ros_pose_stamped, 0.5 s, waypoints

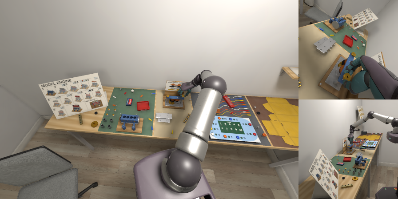R 570 -307 127, -1 0 -100, 31 95 0, 16, tips 14 33 124, 24 62 126, 6 66 124, -10 40 61, -21 40 55. Base. Camera 17 132 878, 61 -16 -78, -25 -97 0
pose: {position: {x: 0.5704, y: -0.3074, z: 0.1271}, orientation: {x: -0.159, y: -0.987, z: -0.001, w: 0.003}}
gripper: {position: 0.0158}
thumb: {thumb_x: 0.0141, thumb_y: 0.0330, thumb_z: 0.1237}
index: {index_x: 0.0238, index_y: 0.0618, index_z: 0.1258}
middle: {middle_x: 0.0062, middle_y: 0.0658, middle_z: 0.1240}
ring: {ring_x: -0.0100, ring_y: 0.0395, ring_z: 0.0608}
little: {little_x: -0.0209, little_y: 0.0399, little_z: 0.0551}
base: {forward: 0.0000, left: 0.0000, turn_left: 0.000}

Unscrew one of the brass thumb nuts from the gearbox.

pose: {position: {x: 0.5703, y: -0.3074, z: 0.1342}, orientation: {x: -0.158, y: -0.987, z: -0.001, w: 0.003}}
gripper: {position: 0.0008}
thumb: {thumb_x: 0.0163, thumb_y: 0.0468, thumb_z: 0.1198}
index: {index_x: 0.0221, index_y: 0.0530, index_z: 0.1231}
middle: {middle_x: 0.0062, middle_y: 0.0613, middle_z: 0.1223}
ring: {ring_x: -0.0100, ring_y: 0.0406, ring_z: 0.0579}
little: {little_x: -0.0212, little_y: 0.0402, little_z: 0.0525}
base: {forward: 0.0000, left: 0.0001, turn_left: 0.000}
